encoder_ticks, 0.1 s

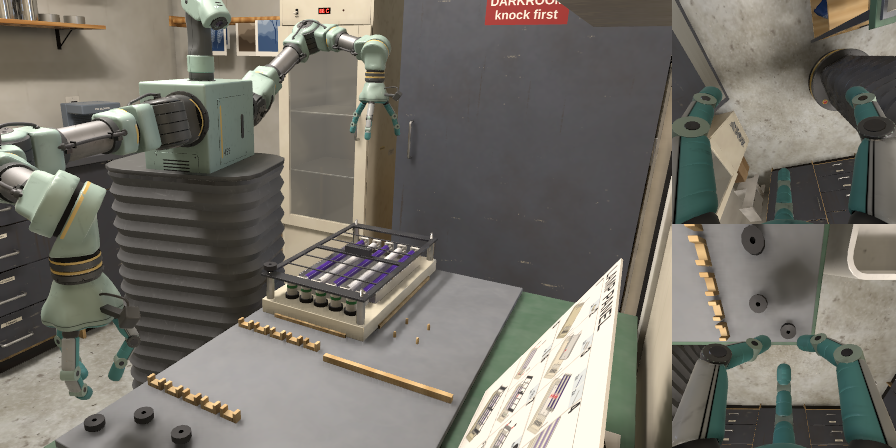R joints 101 105 -103 81 -125 105 -102, 217 -716 942, 0 1 -100, -71 -70 0, 36, tips 0 -26 147, 22 13 147, -22 13 147. L joints -20 126 25 111 -86 93 -85, 393 376 1141, 0 0 -100, 0 -100 0, 142, tips 0 82 147, 71 -41 147, -71 -41 147. Torso joints 393. Base. Camera 675 -1228 1359, -23 93 -30, 97 24 2
3193,3247,872,2970,626,3243,891,36,0,-26,147,22,13,147,-22,13,147,1815,3487,2327,3316,1070,3108,1075,142,0,82,147,71,-41,147,-71,-41,147,393,0,0,2048

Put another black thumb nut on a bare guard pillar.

3243,3239,766,2930,665,3156,905,36,0,-26,147,23,13,147,-22,13,147,1816,3487,2327,3317,1070,3108,1076,142,0,82,147,71,-41,147,-71,-41,147,393,0,0,2048
